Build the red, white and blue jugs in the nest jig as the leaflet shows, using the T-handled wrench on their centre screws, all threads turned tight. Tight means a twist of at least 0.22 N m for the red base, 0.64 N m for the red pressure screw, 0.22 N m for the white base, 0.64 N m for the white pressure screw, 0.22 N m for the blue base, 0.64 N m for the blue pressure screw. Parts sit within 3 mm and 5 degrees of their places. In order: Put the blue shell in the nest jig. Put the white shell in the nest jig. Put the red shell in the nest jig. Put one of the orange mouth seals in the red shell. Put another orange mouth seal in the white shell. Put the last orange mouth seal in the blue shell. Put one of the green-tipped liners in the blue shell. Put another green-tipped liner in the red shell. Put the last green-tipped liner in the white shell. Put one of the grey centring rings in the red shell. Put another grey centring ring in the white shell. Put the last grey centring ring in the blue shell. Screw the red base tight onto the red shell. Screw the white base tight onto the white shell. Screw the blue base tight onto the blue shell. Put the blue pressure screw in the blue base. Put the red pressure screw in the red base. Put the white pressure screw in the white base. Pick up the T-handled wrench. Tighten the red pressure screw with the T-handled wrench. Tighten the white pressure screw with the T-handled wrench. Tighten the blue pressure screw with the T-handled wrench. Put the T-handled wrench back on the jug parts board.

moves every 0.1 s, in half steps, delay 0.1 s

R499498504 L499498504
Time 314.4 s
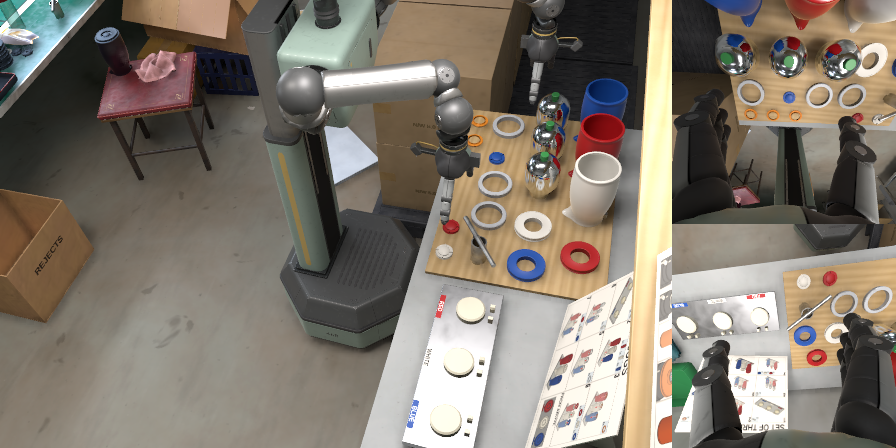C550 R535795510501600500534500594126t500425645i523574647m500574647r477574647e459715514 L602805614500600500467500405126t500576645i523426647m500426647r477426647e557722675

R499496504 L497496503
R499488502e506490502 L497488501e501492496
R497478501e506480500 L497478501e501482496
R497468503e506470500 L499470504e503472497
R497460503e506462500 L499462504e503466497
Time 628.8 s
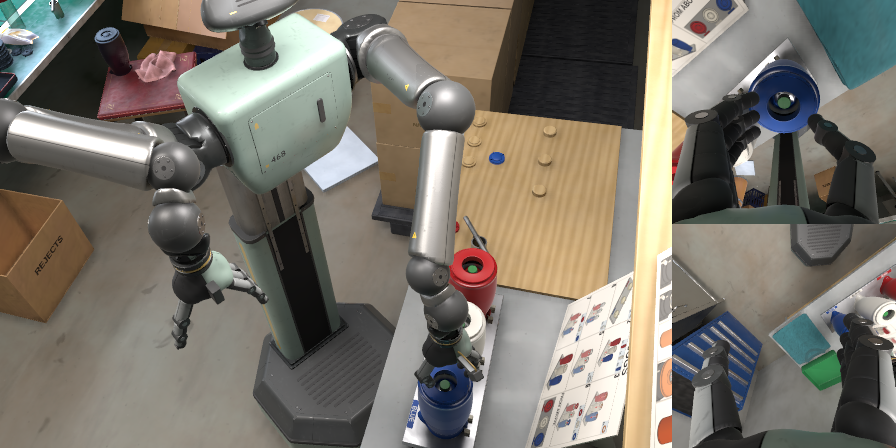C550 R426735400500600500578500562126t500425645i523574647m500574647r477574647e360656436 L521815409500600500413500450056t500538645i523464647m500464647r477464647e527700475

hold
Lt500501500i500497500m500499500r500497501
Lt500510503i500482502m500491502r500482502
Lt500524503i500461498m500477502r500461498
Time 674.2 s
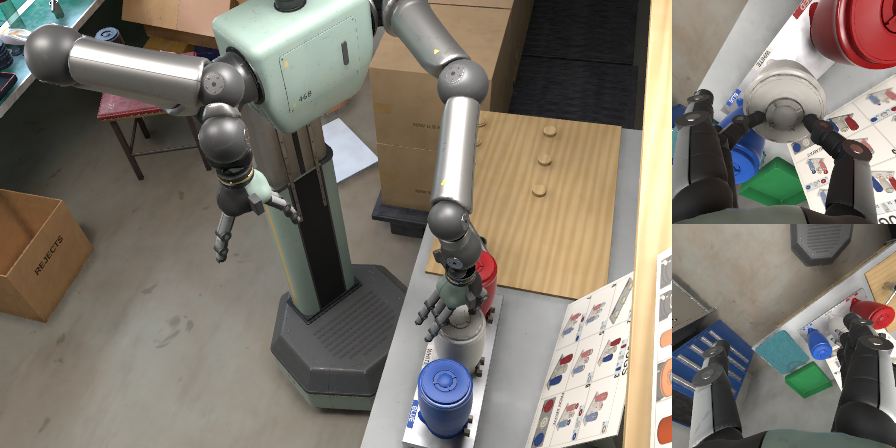C550 R439735442500600500579500562126t500425645i523574647m500574647r477574647e372655478 L532822446500600500593500536048t500534645i523415642m500468646r477415643e539721515

Li500488492r500490493
Li500491493
Lr500490492
Li500496497
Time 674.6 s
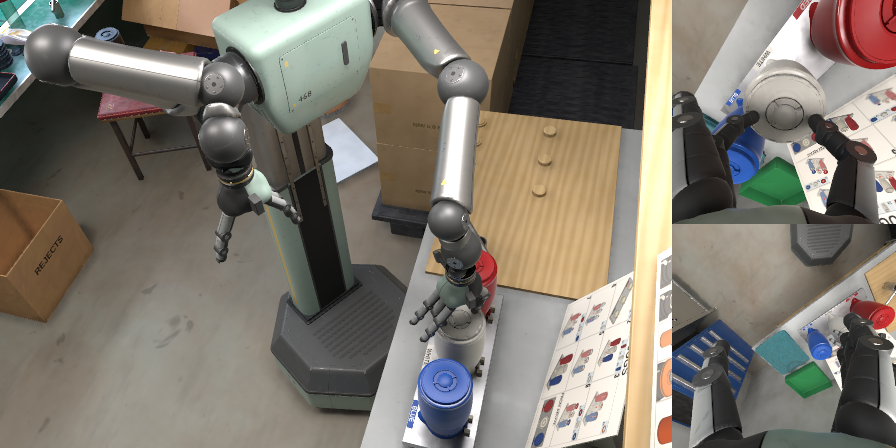C550 R439735442500600500579500562126t500425645i523574647m500574647r477574647e372655478 L532822446500600500593500537057t500538645i523403634m500463646r477404635e539721515

Lr500496496
L501496504i500496496r500497497
L501488504i500497497r500497497
L502478507r500497498
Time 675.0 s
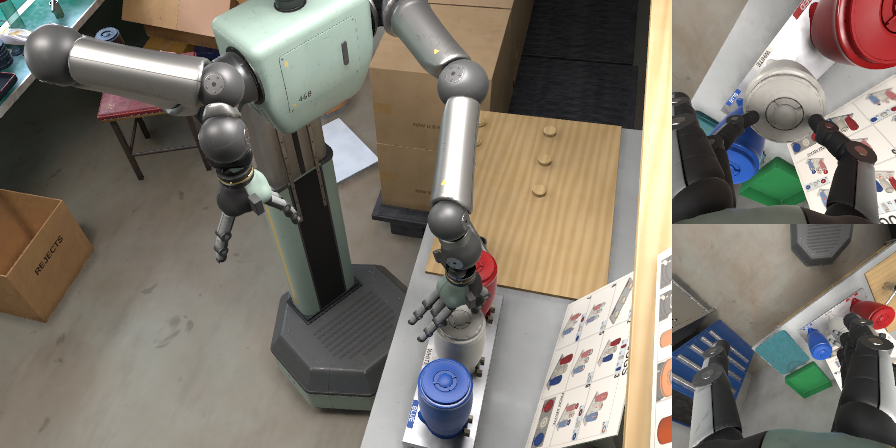C550 R439735442500600500579500562126t500425645i523574647m500574647r477574647e372655478 L532821446500600500593500536057t500538645i523399631m500463646r477401632e539720515

L507476523500502500500
L513476546500506500500r500497497
L522474574500514500500r500498498
L530474596500522500500
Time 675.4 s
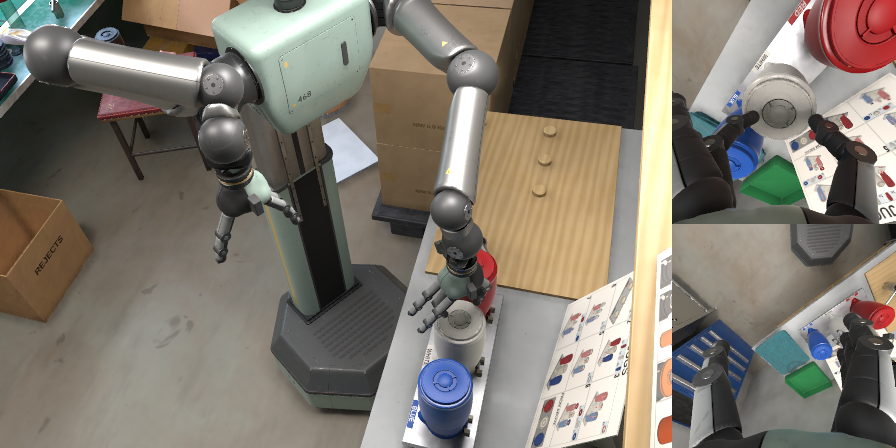C550 R439735442500600500579500562126t500425645i523574647m500574647r477574647e372655478 L534816452500600500594500533057t500538645i523398629m500463646r477398630e551715521

L534478610500530500500
L533482615501536503500e581464576
L534486618501542503500
L533494615502544501500
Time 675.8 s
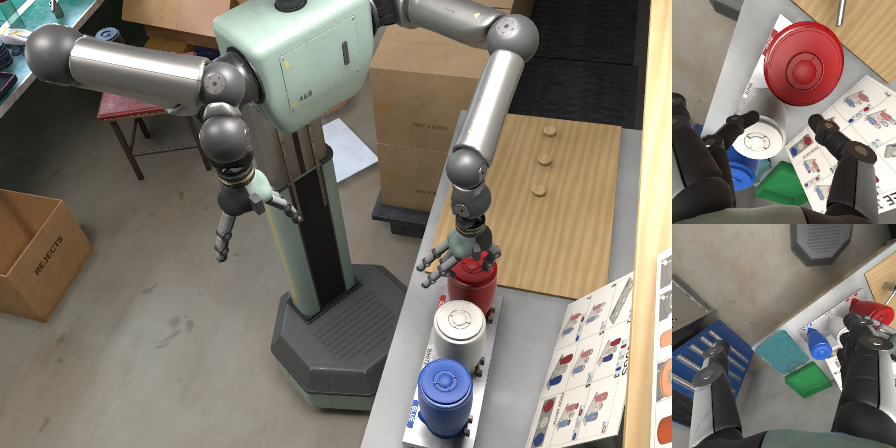C550 R439735442500600500579500562126t500425645i523574647m500574647r477574647e372655478 L542812475500600499600500510057t500538645i523398629m500463646r477398629e571707539

L531510615502542501500
L529526612502542501500
L527548605502538501500
L523566593500532500500e531526554
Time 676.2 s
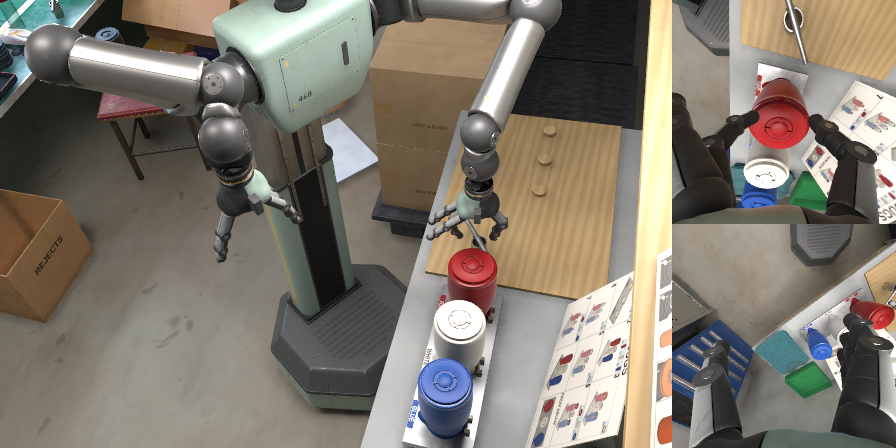C550 R439735442500600500579500562126t500425645i523574647m500574647r477574647e372655478 L548816499500600500597500477057t500538645i523398629m500463646r477398629e582707555

L518582583500526500500e524546543
L512586573500522500500e523566545
L509584564500516500500e518582548
L509572551500512500500e513572544
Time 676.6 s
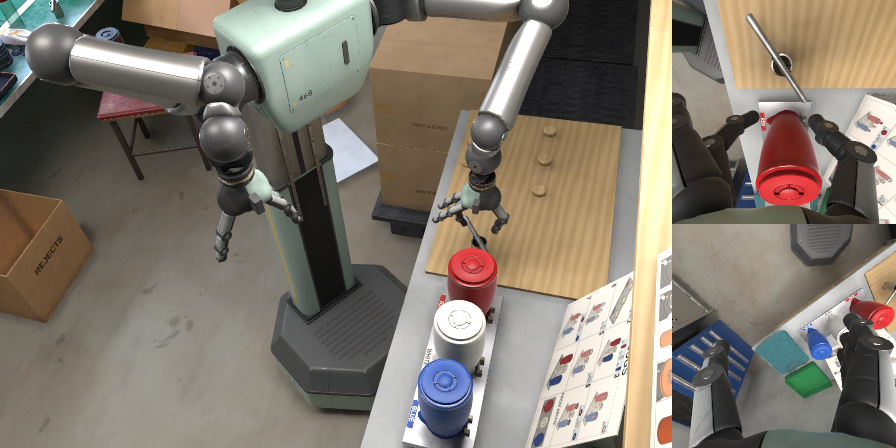C550 R439735442500600500579500562126t500425645i523574647m500574647r477574647e372655478 L552834516500600500591500459057t500538645i523398629m500463646r477398629e587720566

L508562542500508500500e505552529
L505548531498504499500e501528515
L502534520498502499500e499520508
L501520511500502500500
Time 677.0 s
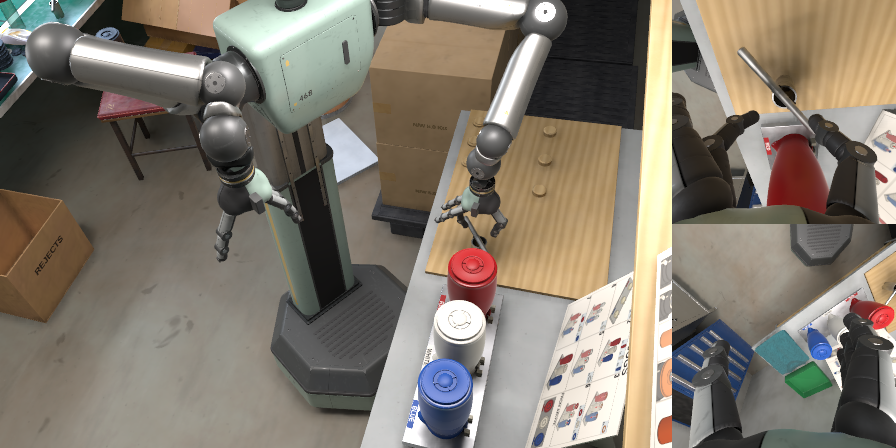C550 R439735442500600500579500562126t500425645i523574647m500574647r477574647e372655477 L554847524500600500589500455057t500538645i523398629m500463646r477398629e588728570

L499508504
hold
hold
hold
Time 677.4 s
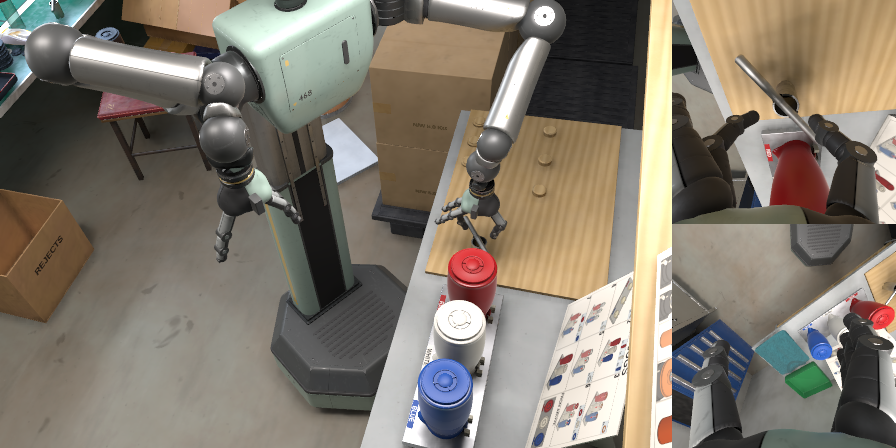C550 R439735442500600500579500562126t500425645i523574647m500574647r477574647e372655477 L554848524500600500589500454057t500538645i523398629m500463646r477398629e588729570

hold
hold
L498498499
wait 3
L500510500
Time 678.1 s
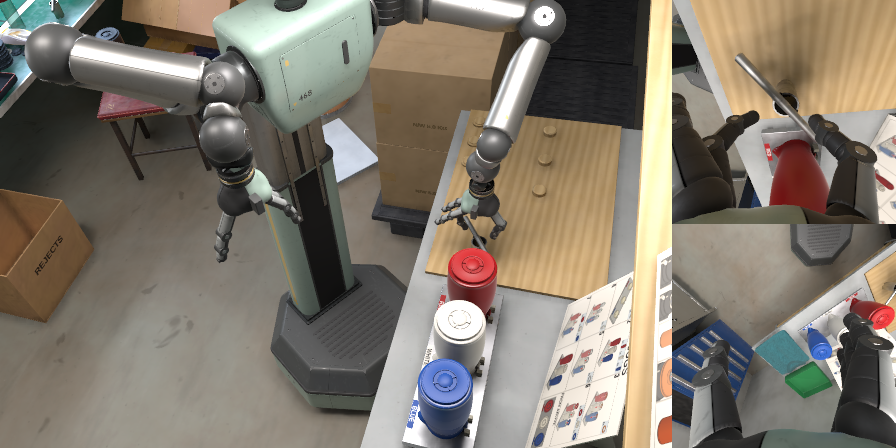C550 R439735442500600500579500562126t500425645i523574647m500574647r477574647e372655477 L554848524500600500589500454057t500538645i523398629m500463646r477398629e588729570

L500522500
L500534500
L500544500
L500542500e492536498
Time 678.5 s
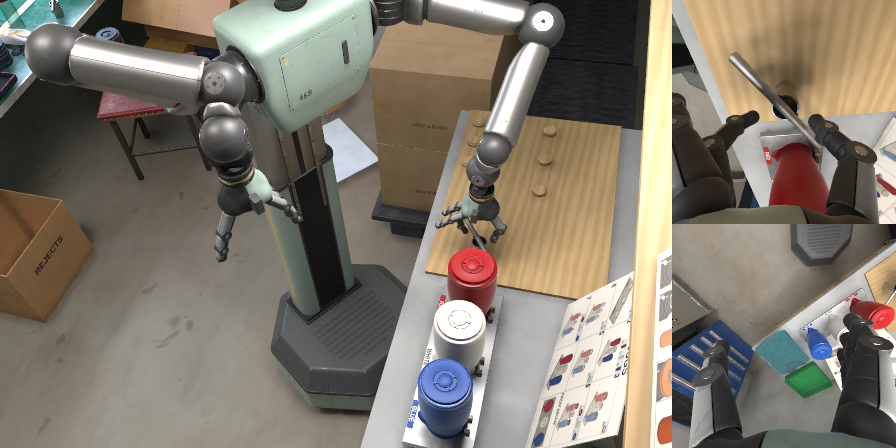C550 R439735442500600500579500562126t500425645i523574647m500574647r477574647e372655477 L554854523500600500589500454057t500538645i523398629m500463646r477398629e586734568

L499532502e494536506
L501520503e496526507
L501512504e497512501
L499506502
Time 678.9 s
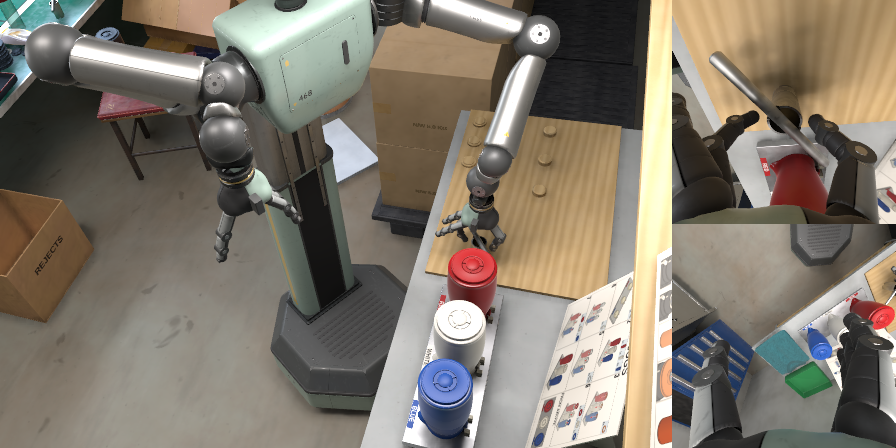C550 R439735442500600500579500562126t500425645i523574647m500574647r477574647e372655477 L554861523500600500589500454057t500538645i523398629m500463646r477398629e586739569

hold
hold
hold
hold
hold
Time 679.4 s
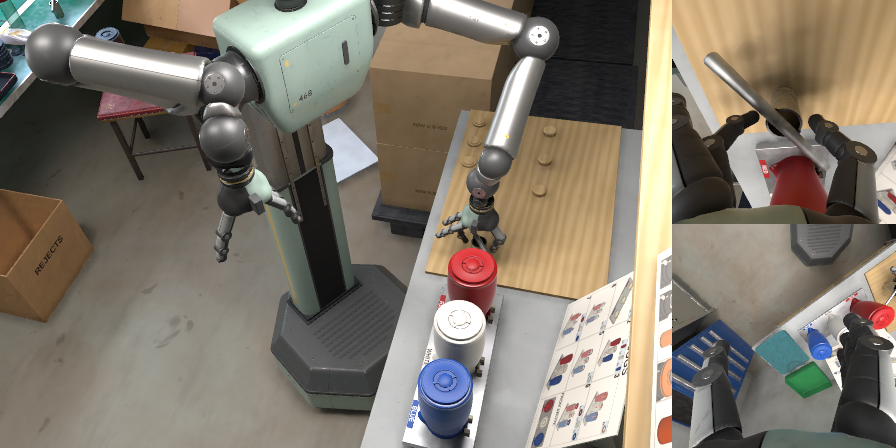C550 R439735442500600500579500562126t500425645i523574647m500574647r477574647e372655477 L554861523500600500589500454057t500538645i523398629m500463646r477398629e585739569

hold
L499498504t500497500m500503500
L499500504t500493500m500507500
Lt500490500m500510500
Lt500488500m500511500
Lt500488500m500511500
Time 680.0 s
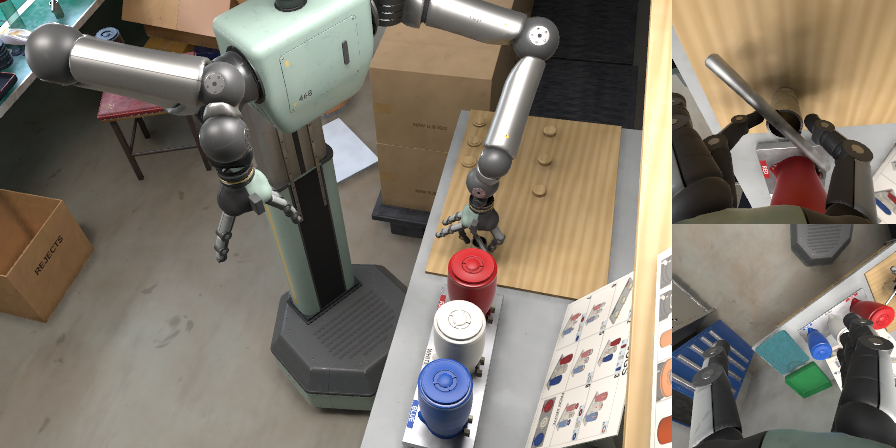C550 R439735442500600500579500562126t500425645i523574647m500574647r477574647e372655477 L554862524500600500589500454040t500530645i523398629m500472646r477398629e586739569

Lt500493499i500501501m500510498r500501501
Lt500484495i500505504m500524491r500506505
Lt500475489i500506505m500538481
Lt500473488i500506505m500539480r500506505
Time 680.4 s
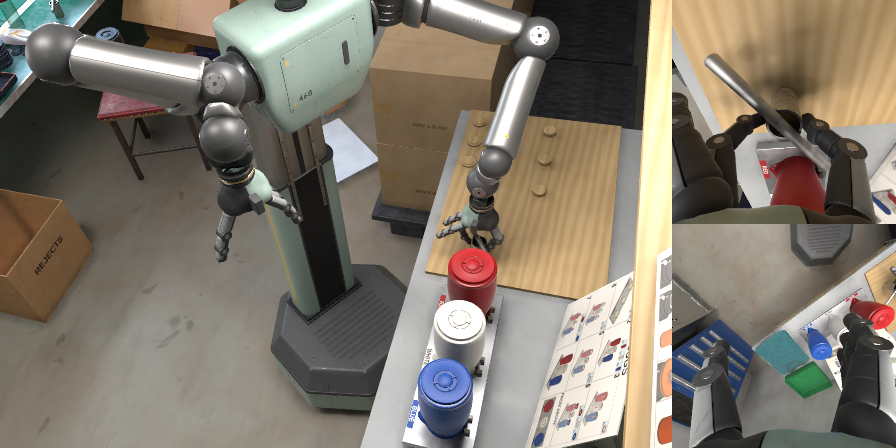C550 R439735442500600500579500562126t500425645i523574647m500574647r477574647e372655477 L554862524500600500589500454034t500527645i523401632m500475646r477402633e586739569

Lt500471488i500506505m500541479r500506505
L497494501i500507505r500506505
L499484502i500507505r500507505
L499468502500498500500i500507504
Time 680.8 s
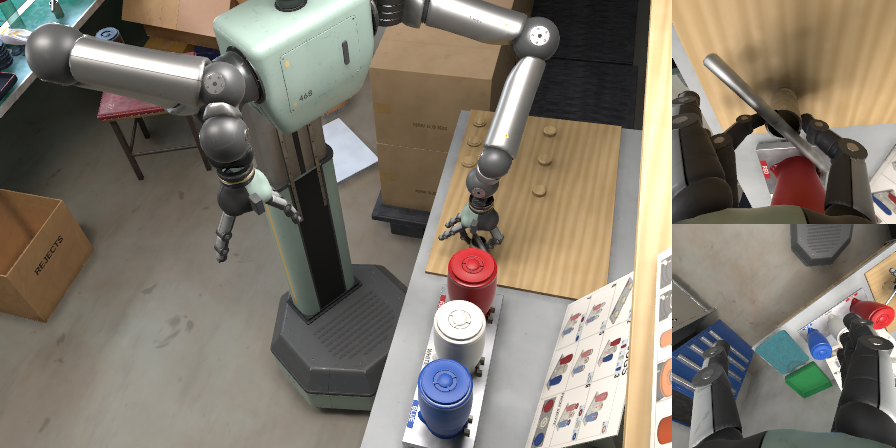C550 R439735442500600500579500562126t500425645i523574647m500574647r477574647e372655477 L554861524500600500589500454034t500526644i523409638m500475646r477408638e586739570

L499446497500492500500i500507504
L497424491500484500500i500507504r500504502
L496408486500472500500i500507504r500504502
L495396482500460500500i500507503r500504502e509452505
